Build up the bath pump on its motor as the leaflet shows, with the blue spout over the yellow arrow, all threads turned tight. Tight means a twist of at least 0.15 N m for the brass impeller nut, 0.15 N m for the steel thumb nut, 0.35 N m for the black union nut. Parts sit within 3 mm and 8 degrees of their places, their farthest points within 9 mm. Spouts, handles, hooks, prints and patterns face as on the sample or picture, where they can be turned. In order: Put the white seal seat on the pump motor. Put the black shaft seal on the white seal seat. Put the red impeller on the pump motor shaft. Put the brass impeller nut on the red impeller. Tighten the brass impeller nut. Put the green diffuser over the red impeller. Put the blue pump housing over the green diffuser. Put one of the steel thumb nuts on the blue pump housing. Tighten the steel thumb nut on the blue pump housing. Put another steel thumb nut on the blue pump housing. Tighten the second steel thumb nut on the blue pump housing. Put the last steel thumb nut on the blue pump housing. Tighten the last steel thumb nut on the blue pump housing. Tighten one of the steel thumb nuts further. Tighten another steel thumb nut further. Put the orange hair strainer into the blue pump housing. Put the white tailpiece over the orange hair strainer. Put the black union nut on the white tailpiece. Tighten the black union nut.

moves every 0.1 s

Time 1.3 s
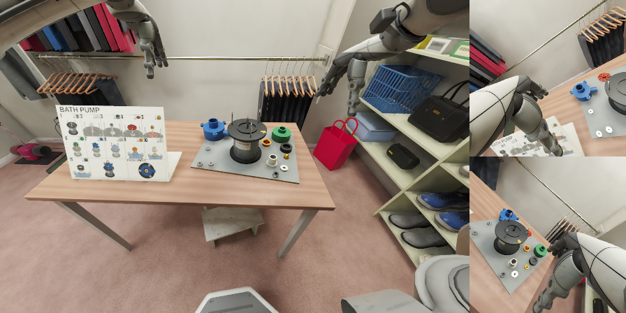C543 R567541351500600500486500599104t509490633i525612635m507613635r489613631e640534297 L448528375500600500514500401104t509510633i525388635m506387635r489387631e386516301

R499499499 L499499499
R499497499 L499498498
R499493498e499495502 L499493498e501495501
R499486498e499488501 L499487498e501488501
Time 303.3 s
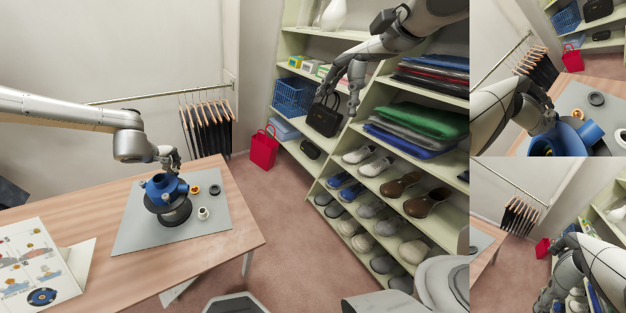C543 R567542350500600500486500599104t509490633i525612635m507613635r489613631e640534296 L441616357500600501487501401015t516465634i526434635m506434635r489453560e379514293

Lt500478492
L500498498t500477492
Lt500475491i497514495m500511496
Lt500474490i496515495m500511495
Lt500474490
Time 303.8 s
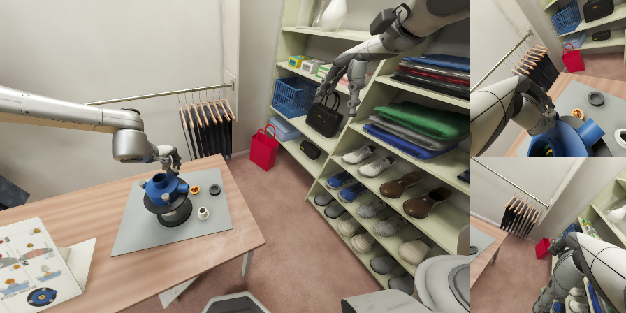C543 R567542350500600500486500599104t509490633i525612635m507613635r489613631e640534296 L441616357500600501487501401015t516465634i526434635m507434635r489453560e379514292

Lt500475491
Lt500476491i497515494
L500498498499500500500t500488496i499508497m500505497
L500498498498498501500t500499500i501500500m500500501
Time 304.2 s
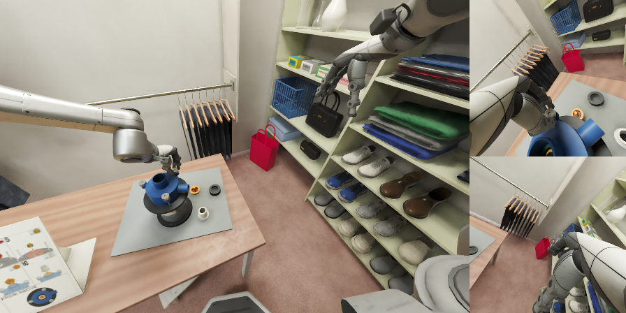C543 R567542350500600500486500599104t509490633i525612635m507613635r489613631e640534296 L441616357500600500487500401015t516465634i526433635m507433635r489453560e379514292

L500498498498496501500t500501500i500499500m500499500
L500498498499493501500
L500499498500481501500t500501499i499500499m500500499
L500499499500464501500i499500500m500500499e521502521
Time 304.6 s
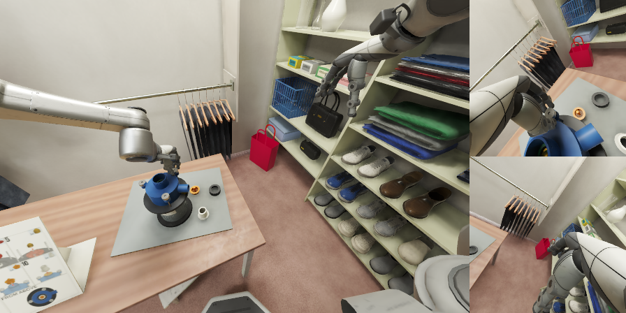C543 R567542350500600500486500599104t509490633i525612635m507613635r489613631e640534296 L441616357499600498507498400020t516467633i526431635m507431636r489453560e381514295

L500499499500451501500t499504500i499496500m500496500r500500501
L500499500501445501500t499505501i499495500m500495500r500502505
L500500499501445502500m500495500e540509532
L500500499500445502500i500498500m500498500r500501506
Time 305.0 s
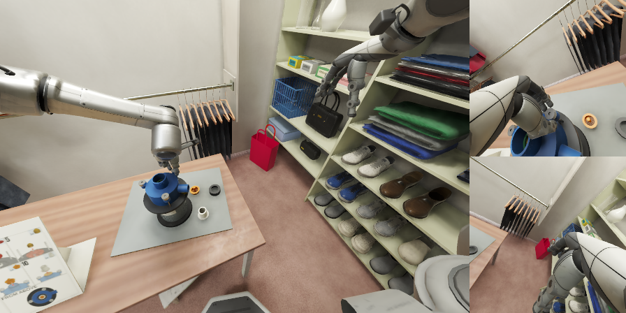C543 R567542350500600500486500599104t509490633i525612635m507613635r489613631e640534296 L441616357500600499574499433029t515471634i525426636m507426635r489455565e394516306

L499499499500445502500r500501506
L499500499500445502500i500501500m500501500r500501505
L498500499500445502500r500502504
L499500499500445501500r500501502
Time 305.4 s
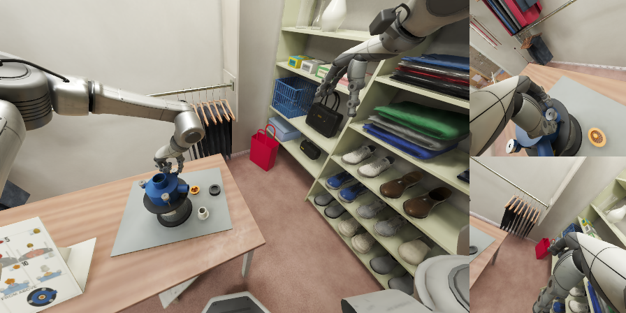C543 R567542350500600500486500599104t509490633i525612635m507613635r489613631e640534296 L440616357499600499600501504029t515472634i525427636m507427635r489457571e405523315

L499500499500457501500
L499500499500478501500
Le505501502
hold
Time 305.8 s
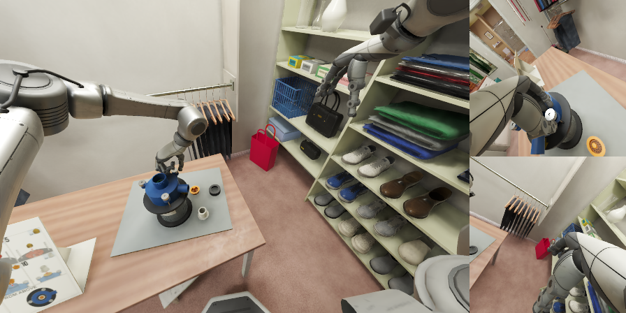C543 R567542350500600500486500599104t509490633i525612635m507613635r489613631e640534296 L441616357499600498594502533029t515472634i525427636m507427635r489457571e408528317

hold
hold
hold
hold
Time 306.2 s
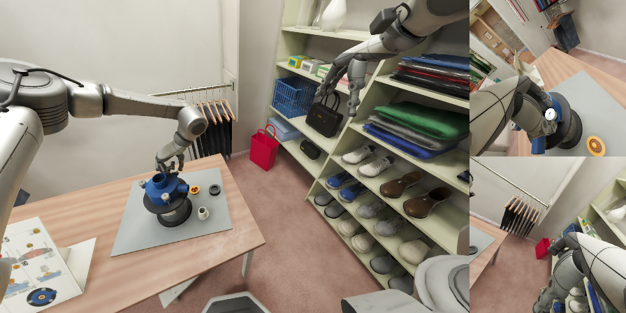C543 R567542350500600500486500599104t509490633i525612635m507613635r489613631e640534296 L441616357499600498594502533029t515472634i525427636m507427635r489457571e409527317

L498500499
L498500499
hold
hold
L499500500501501499500t501496500i500504500m500503500
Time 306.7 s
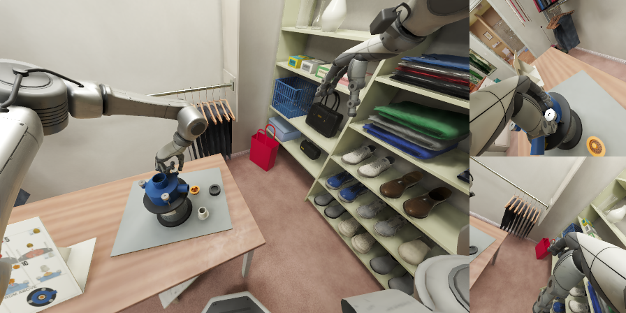C543 R567542350500600500486500599104t509490633i525612635m507613635r489613631e640534296 L440616358499600498594502533029t515472634i525427636m507427635r489457571e409528317

L499500500502503499500t501495500i500505500m500505500
L499499499502506499500t501495500i500505500m500505500
L500499499501511499500t500501500i500506500m500505500
L499499499500525500500t500499500i500501500m500501500
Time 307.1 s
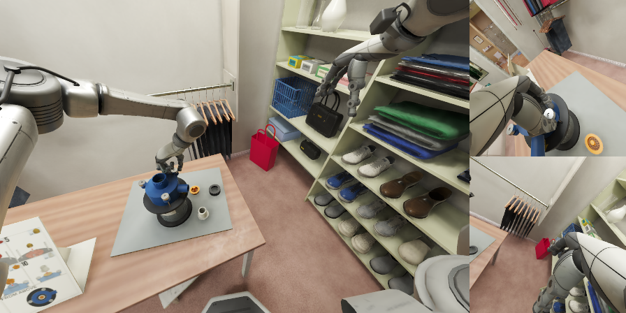C543 R567542350500600500486500599104t509490633i525612635m507613635r489613631e640534296 L440616358500600500598500521020t515469634i525433636m507432636r489457571e407526317

L499499498500540500500t502483495i499507498m500507497r500500499
L500499498500548500500t504466487i498515494m499514493r500500497
L500498498500548500500t506456478i497521491m499520490
L499498498500542500500t505459479r500500497
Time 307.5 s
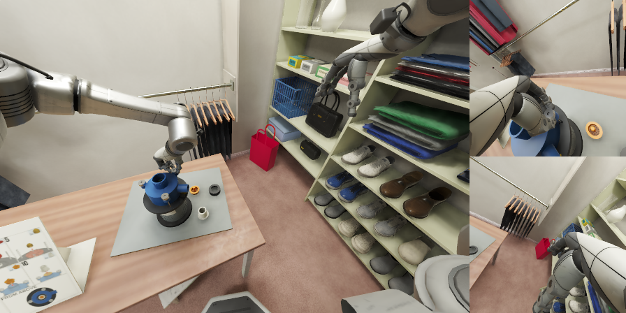C543 R567542350500600500486500599104t509490633i525612635m507613635r489613631e640534296 L441616358500600500590500456014t516464633i526435635m506434634r489457568e401520312

L498498498501534500500t505459479i496521491m499521490r500500497
L498498499501525500500t505459479r500500497e488491490
L498498499500518500500t504461480i496520491m500519490r500500497
L498498499500512500500t504464483i497518492m503516492r500499497
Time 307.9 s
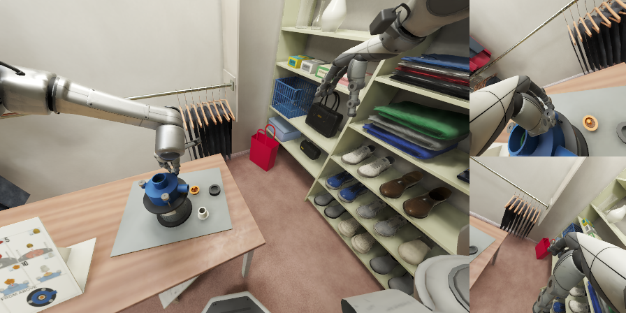C543 R567542350500600500486500599104t509490633i525612635m507613635r489613631e640534296 L441617358499600500570500428013t516464633i526436635m505435634r489457565e396516308

L497498499500508499500t503467486i497516494m503514493r500499497
L498498499500504499500t502470488i497514495m500514494r500499497
Lt502472489i497513495m500513494
Lt501475490i498512495m500511495r500499498
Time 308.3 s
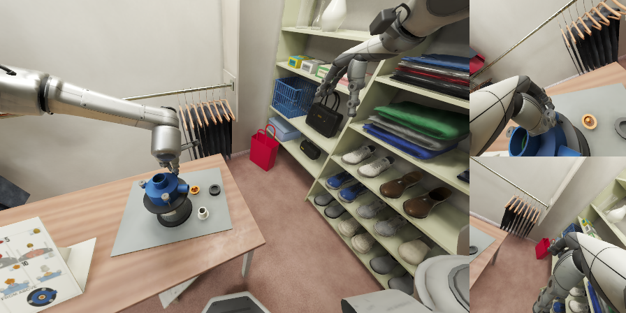C543 R567542350500600500486500599104t509490633i525612635m507613635r489613631e640534296 L441617358500600500566500425014t516465634i526435635m506434635r489455562e394516306

Lt501477492i498511496m500510496
L498498499501502500500t501478492r500498499
L498498499501512500500t501475491i497512496m500512495
L499499498500524500500t501474490
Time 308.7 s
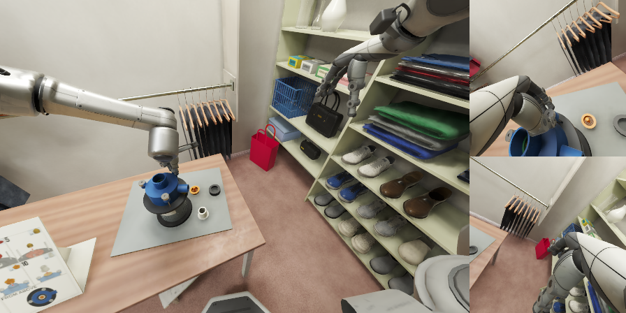C543 R567542350500600500486500599104t509490633i525612635m507613635r489613631e640534296 L441617358500600500557500418015t516465634i526435635m506434635r489453560e393516305

L498498498500530500500t501472489i497513495m500513494
L498498498500532500500t501472489m499514494
L498499498500532500500t501471488i498514494m499514493
L498498498500531499500t501471488e483497483
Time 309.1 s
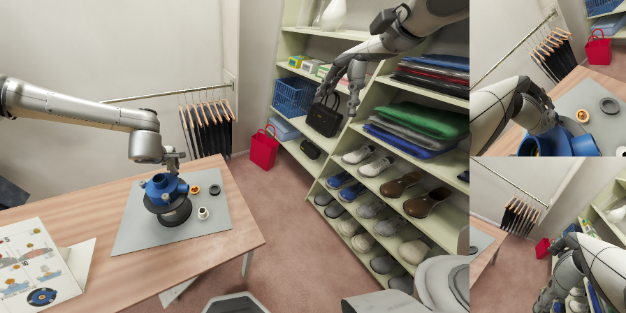C543 R567542350500600500486500599104t509490633i525612635m507613635r489613631e640534296 L441617357499600500515500401014t516464634i526435635m505434635r489453560e384514298

L498498499500525499500t501471488i497514494
L498498499501518499500t501469487i497515494m501515493
L498498499501512499500t502468486i497517494m501516493
L499498499500509499500t502467485i497518493m501516492
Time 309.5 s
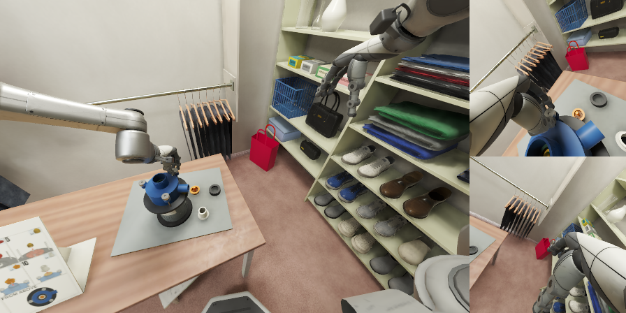C543 R567542350500600500486500599104t509490633i525612635m507613635r489613631e640534296 L441617357500600500492500400014t516464634i526434635m506435635r489453560e380513294

Lt502467485
L500498499500503500500t501469486m500514493
Lt501470487i497518493
Lt500471488i497517493m500513494
Lt500478492i498513496m500510496
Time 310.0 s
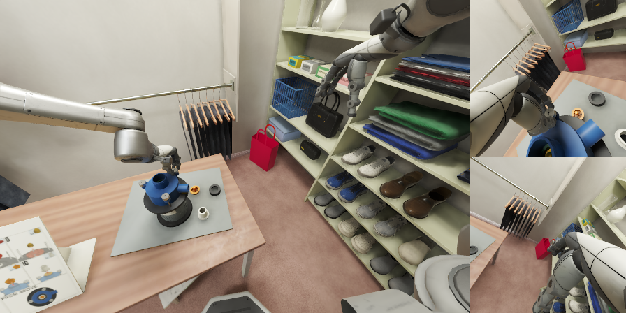C543 R567542350500600500486500599104t509490633i525612635m507613635r489613631e640534296 L441616357500600500490500401014t516464634i525434635m506434635r489453560e380513293

L500498499500500500500t500492498i499504499m500503499
L499499499500498500500t500501500i500499500m500499500
L499499499500495500500
L499499499500490500500i500499500
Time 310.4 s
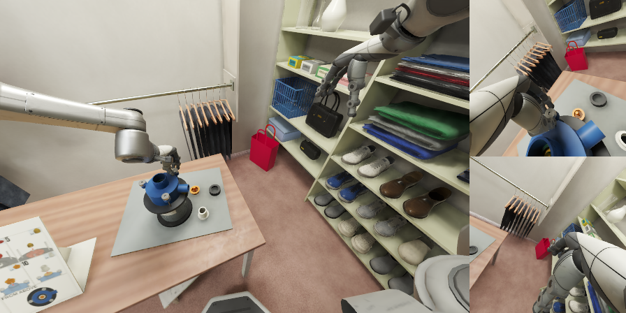C543 R567542350500600500486500599104t509490633i525612635m507613635r489613631e640534296 L440616357500600500494500400018t516467634i526432636m506433635r489453560e380513294

L500499499500477500500t500500499m500499500
L500499499500463500500t500502500i500497500m500497500e522504522
L500499499500455500500t499506500i500494500m500493500r500501503
L500499499500453501500t499506500i500494499r500501506
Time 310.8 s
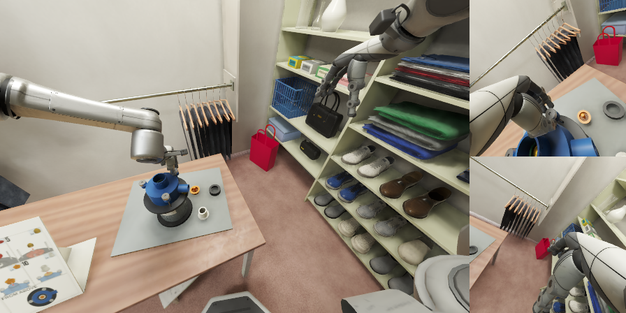C543 R567542350500600500486500599104t509490633i525612635m507613635r489613631e640534296 L440616358501600500538500408023t515469634i526429636m506430635r489454561e387515301

L500500499500453501500t499504500i500497500m501496500
L500500499500453501500t500501500r500501506e534511526
L499500498500453500500i500501500r500502505
L500500498499457500500t500499500r500502504
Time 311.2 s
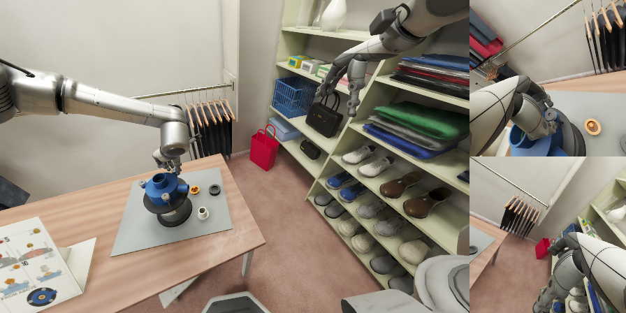C543 R567542350500600500486500599104t509490633i525612635m507613635r489613631e640534296 L440616358501600501587500451031t515473634i526426636m507426635r489455568e399519310

L500500498499472501500r500501503
hold
L498500499500498500500
hold
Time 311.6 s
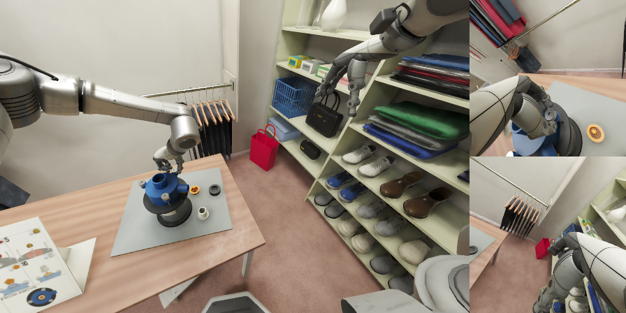C543 R567542350500600500486500599104t509490633i525612635m507613635r489613631e640534296 L440616357500600500597500475030t515472634i526427635m507426635r489456571e402521313

Li500501500m500501500
L500499499500502500500t501496500i500504500m500505500
L500499500500503500500t501493500
L499499500500506500500t501492500i500504500m500505500
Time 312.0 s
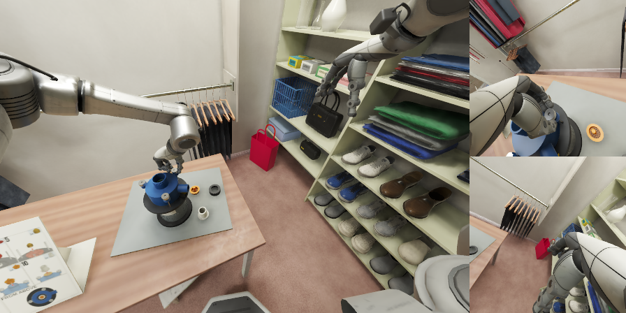C543 R567542350500600500486500599104t509490633i525612635m507613635r489613631e640534296 L441616358500600500596500473023t515469634i526430635m507430635r489456571e402521313

L499499499500509500500t500497500i500504500m500505500
L498499498500516500500t500503500i500504500m500505500
L498500498500522500500t500499500i500502500m500501500
L499500498501527500500t502482495i499506498m499507497r500500498
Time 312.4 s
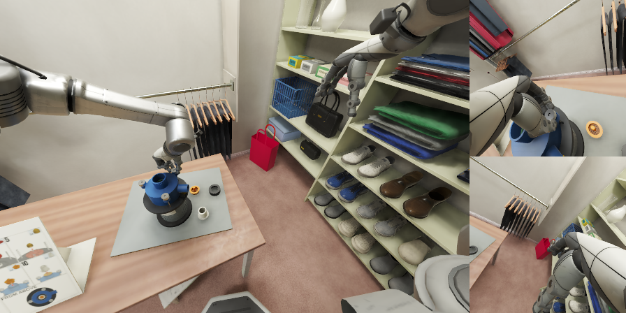C543 R567542350500600500486500599104t509490633i525612635m507613635r489613631e640534296 L440616358500600500588500453020t515470634i526433635m507434636r489456571e399519311

L500499498501529500500t504465487i498514495m499514493r500500497
L500499499500525500500t506456478i497521491m499520489r500500497e487493490
L499498499500518500500t505459479i496521491r500500497
L499498500500513499500t505459479i496522491m498521490r500500497
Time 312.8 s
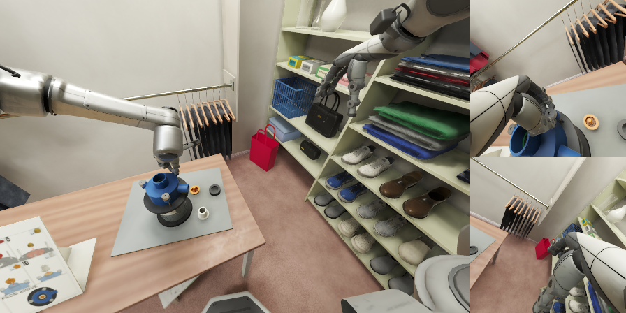C543 R567542350500600500486500599104t509490633i525612635m507613635r489613631e640534296 L440617357499600500567500426014t516465634i527434635m509435634r489456568e394517307

L500498501500509499500t505460481i495520492m496519491r500500497
L500498500500506500500t504463483i496518493m497517492r500500497
L500499500501503500500t503468487i496514495m499513494r500499497
Lt502474490i498512496m501511495r500499497
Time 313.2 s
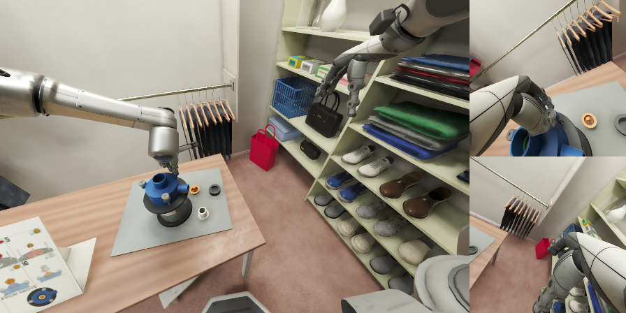C543 R567542350500600500486500599104t509490633i525612635m507613635r489613631e640534296 L441617357500600500561500421014t516465634i525434635m506436635r490456565e392516305

Lt502477491i499511496m500509496r500499497
L499499500t501483495i499509497m501507497
Lt500494499i499503499m500503499r500500501
Lt500501500i499500500m500501500
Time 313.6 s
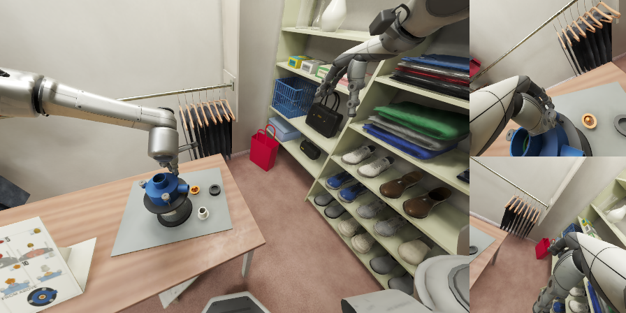C543 R567542350500600500486500599104t509490633i525612635m507613635r489613631e640534296 L441617358500600500561500421015t516466634i526434635m506435635r489455562e392516305

Li500499500m500499500
Li500499500
Lt500500499i500499500m500498500
Lt500501500i500497500m500496500
Lt499505500i500494500m500492500r500501503
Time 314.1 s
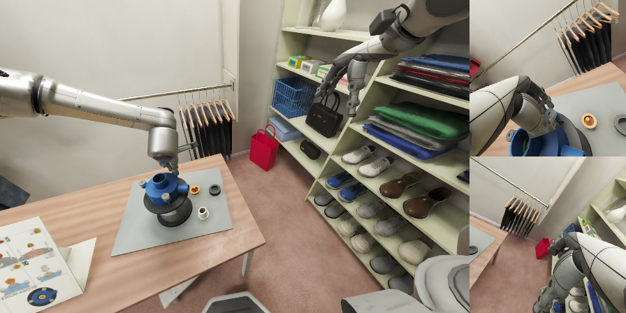C543 R567542350500600500486500599104t509490633i525612635m507613635r489613631e640534296 L441616358500600500560500420021t515469634i526431635m505432635r489455563e392516305

Lt499505500m501491500r500501505
Li500497500m501495500r500501506
L499497498t500501500i500501500m501499500r500500505
L499486498t500499500i500501500
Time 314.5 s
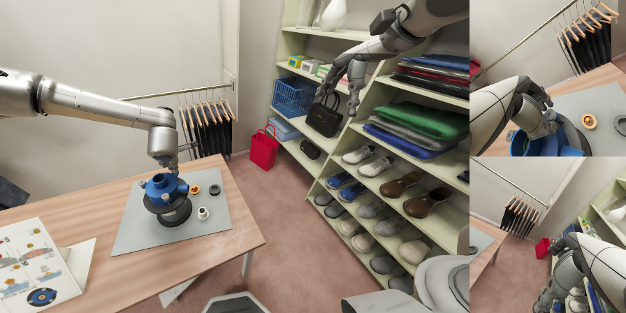C543 R567542350500600500486500599104t509490633i525612635m507613635r489613631e640534296 L441616358500600500561500420030t515473634i526427635m506426635r489456570e392516305

L498475498500499500500
L497473497500493500500
L495479495500487500500
L494487496500482500500
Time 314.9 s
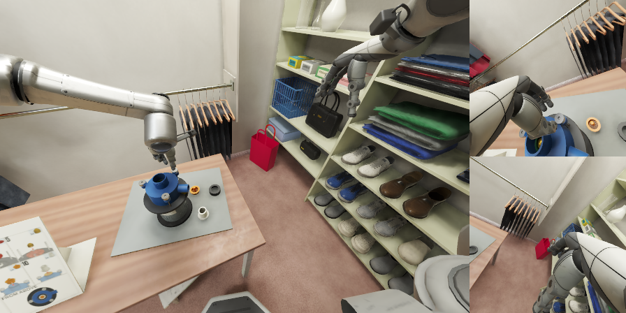C543 R567542350500600500486500599104t509490633i525612635m507613635r489613631e640534296 L439606357500600501570500428029t515472634i526427635m506427635r489456571e392511303

L493494496500480500500
L494498496499480500500
L494499496499480500500r500500501
L494499496500480500500e511502508
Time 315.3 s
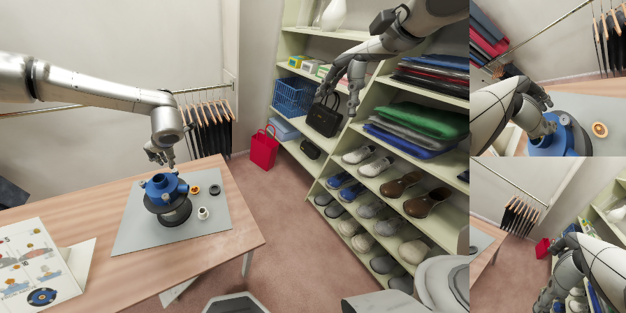C543 R567542350500600500486500599104t509490633i525612635m507613635r489613631e640534296 L437605356500600500588500452029t515472634i526427635m506427635r489456571e394512305

L494499495500480500500
L495499495500480500500
L494500496500480500500
L494500497500480500500
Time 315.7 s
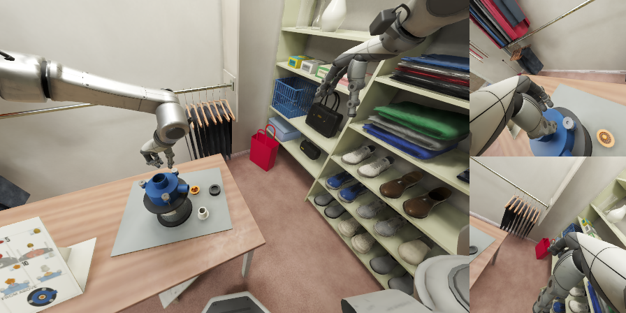C543 R567542350500600500486500599104t509490633i525612635m507613635r489613631e640534296 L435605354500600500598500479029t515472634i526427635m506427635r489456572e397513307

L494499496500480500500
L494499495500480500500
L494499495500480500500
L494500496500481500500
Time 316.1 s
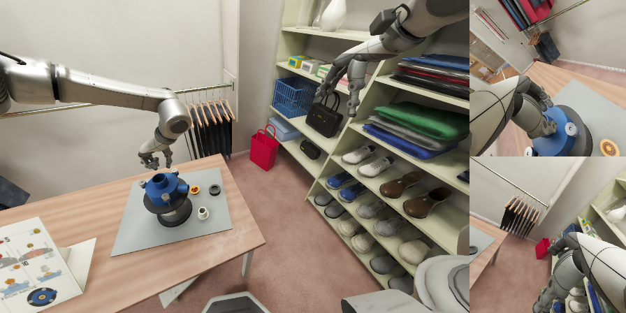C543 R567542350500600500486500599104t509490633i525612635m507613635r489613631e640534296 L433605353500600500600500504029t515472634i526427635m506427635r489456572e398515309

L494500496500481500500
L494500496500480500500
L494499496500480500500
L494499496500480500500
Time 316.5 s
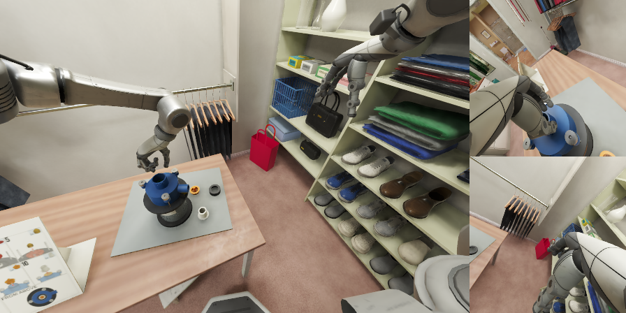C543 R567542350500600500486500599104t509490633i525612635m507613635r489613631e640534296 L431605352500600500594500535029t515472634i526427635m506427635r489456572e398518310

L494499495500480500500
L494500495500480500500
L494500496500480500500
L494500496500480500500e499506501
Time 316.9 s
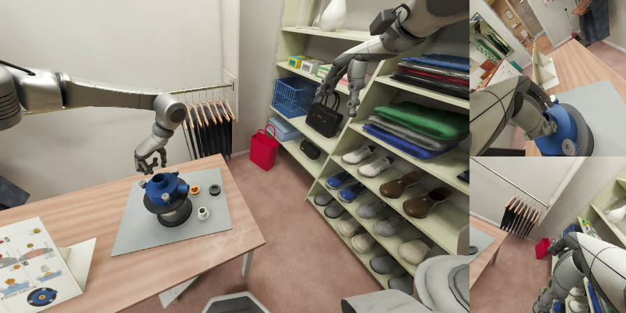C543 R567542350500600500486500599104t509490633i525612635m507613635r489613631e640534296 L429605350500600501579500561029t515472634i526427635m506427635r489456572e397521310

L494499496500480499500e498504500
L494499496500480499500e496507500
L494500495500480500500
L494500495500480500500
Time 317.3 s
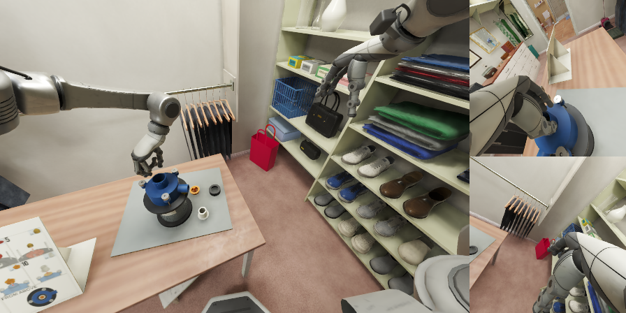C543 R567542350500600500486500599104t509490633i525612635m507613635r489613631e640534296 L427605349500600501559500581029t515472634i526427635m506427635r489456572e395523309

L494499496500480500500
L494499496500481499500
L494500496500481499500
L494500495500480500500
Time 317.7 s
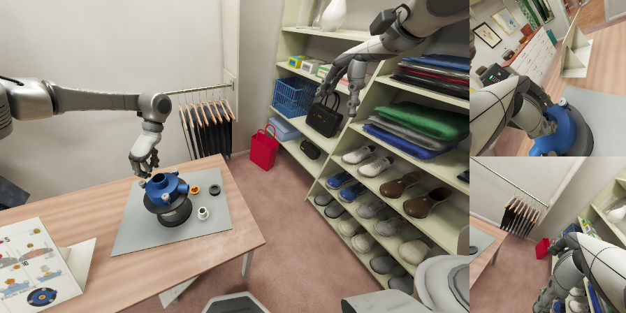C543 R567542350500600500486500599104t509490633i525612635m507613635r489613631e640534296 L425605348500600500533500594029t515472634i526427635m506427635r489456572e391526308

L494500495500480500500
L494499496500480500500
L494499496500480499500
L494499495500480499500
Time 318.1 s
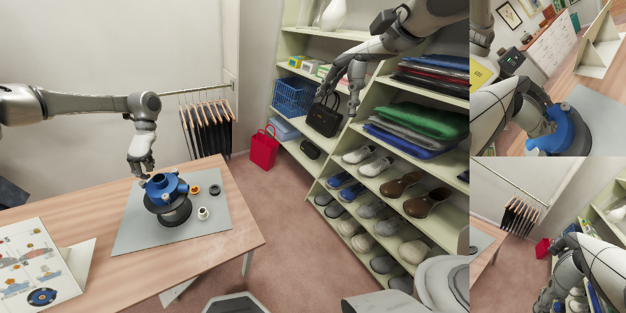C543 R567542350500600500486500599104t509490633i525612635m507613635r489613631e640534296 L423605346500600500505500600029t515472634i526427635m506427635r489456572e387528305

L494500495500480500500
L494500495500480500500e491502493
L494500496500480500500
L494499496500480499500
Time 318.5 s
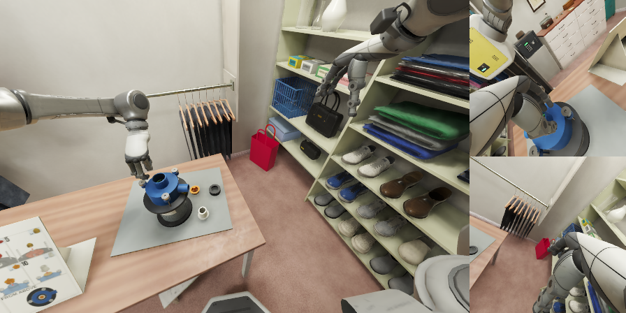C543 R567541350500600500486500599104t509490633i525612635m507613635r489613631e640534296 L420605345500600500476500597029t515472634i526427635m506427635r489456572e382528301

L495499495500480499500
L494499495500480500500
L494499496500480500500
L494500496501480500500
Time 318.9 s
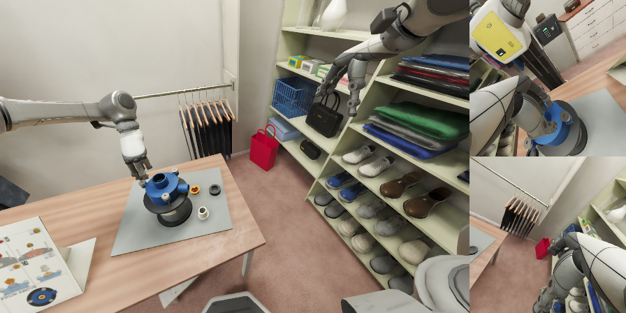C543 R567541350500600500486500599104t509490633i525612635m507613635r489613631e640534296 L418605344500600500449500586029t515472634i526427635m506427635r489456572e376529296

L494500495501480499500
L494501494500481499500
L492503494500482499500
L492511494500488500500
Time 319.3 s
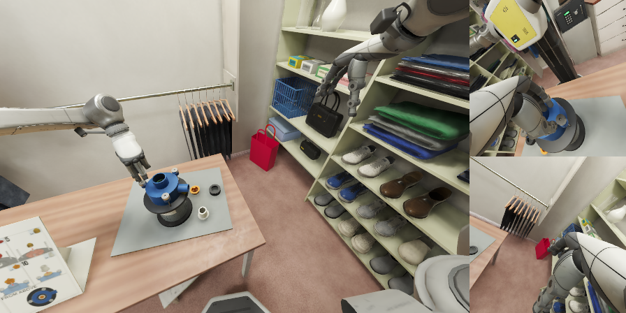C543 R567541350500600500486500599104t509490633i525612635m507613635r489613631e640534296 L416606342500600500428500570029t515472634i526427635m506427635r489456572e370530289

L493517495500494500500
L496513497
hold
hold
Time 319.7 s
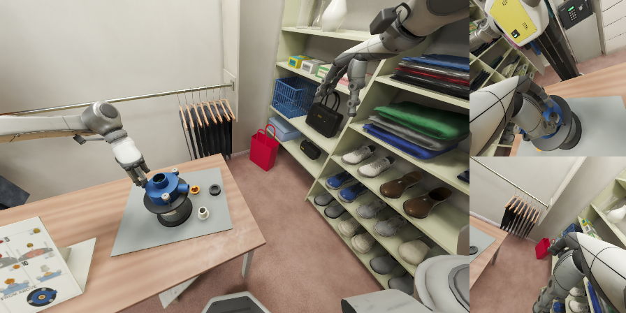C543 R567541350500600500486500599104t509490633i525612635m507613635r489613631e640534296 L414611341500600500426500568029t515472634i526427635m506427635r489456572e369532288

hold
hold
hold
L501499499
hold
